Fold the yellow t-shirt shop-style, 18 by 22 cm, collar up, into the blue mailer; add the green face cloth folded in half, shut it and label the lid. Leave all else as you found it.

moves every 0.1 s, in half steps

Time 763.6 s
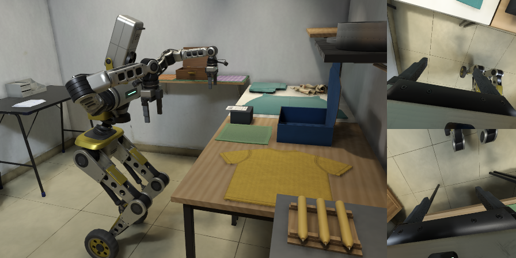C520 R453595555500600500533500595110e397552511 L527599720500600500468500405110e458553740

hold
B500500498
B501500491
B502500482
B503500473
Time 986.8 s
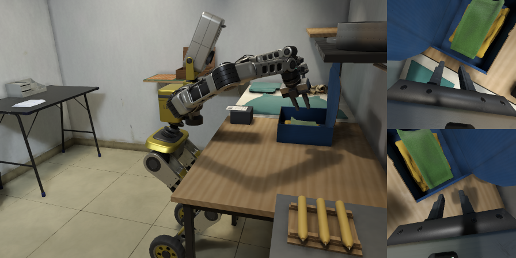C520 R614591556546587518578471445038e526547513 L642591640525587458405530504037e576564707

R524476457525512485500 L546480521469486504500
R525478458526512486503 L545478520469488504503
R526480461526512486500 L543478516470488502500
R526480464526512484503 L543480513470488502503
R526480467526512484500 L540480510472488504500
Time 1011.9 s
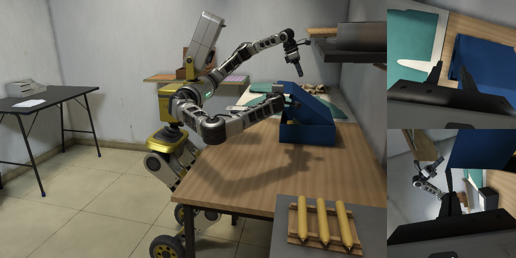C520 R593578580532500595500600500004e513589493 L637572637537592487468500405043e573545696

R500512500494502480500 L483506421502500507503e515482440
R500512500494500480500 L480506416502500507500e512480435
R499512501492500479500 L480506413502500507500e513484430
R499512501492500479500 L480510413502500507500e513490430
R499512501494500480500 L482512414503500506503e512494429
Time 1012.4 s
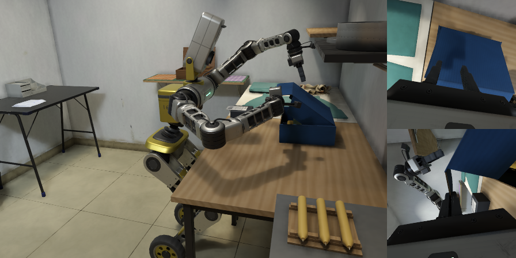C520 R592581580533500594517598494003e513593493 L632574614531595489468500405046e577541678

R500512500494500480500 L485514420503500506500e509496429
R500512500492500479500 L486514427502500507500
R500512500492500479500 L492514438502500507500
R500512500494500480500 L497516448500500506500
R501512499494500480500 L506522459500500503500
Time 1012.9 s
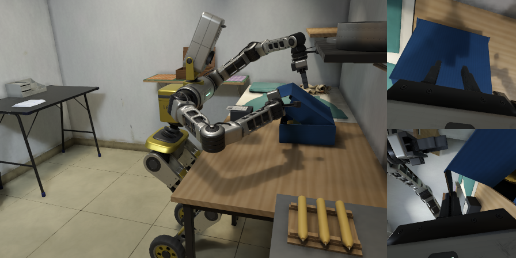C520 R592585581533500594534593488003e512596493 L629578596525596492468500405049e579541660

R501512499492500479500 L510530466
R501512499492500479500 L516540471500502500500
R501510499494500480500 L518544475
R501506499 L511528485
hold
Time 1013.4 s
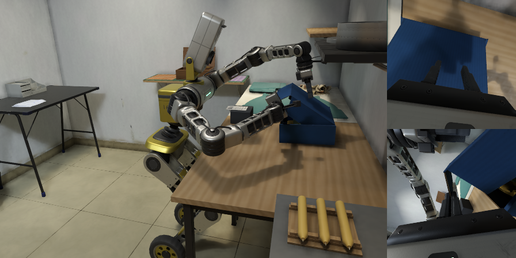C520 R593587580533500594548586484003e512600494 L632587588524597492467500406049e581547653

hold
R500500500
hold
R503504500497500492500 L499502501
R503510500494500486500 L496506502
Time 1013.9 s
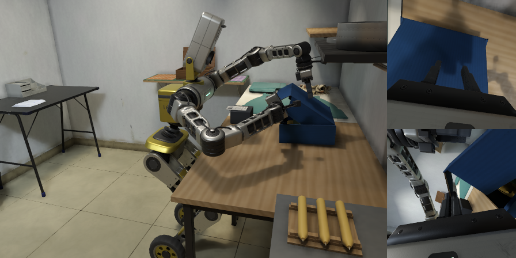C520 R593588580533500594551584483003e512600494 L632587588524597492467500406049e581547653

R504512498494500483500 L496508502
R504512498494500483500 L496508502
R504512498492500482500 L496510502e497494506
R504512498492500482500 L494508500
R506512497492500482500 L493506502
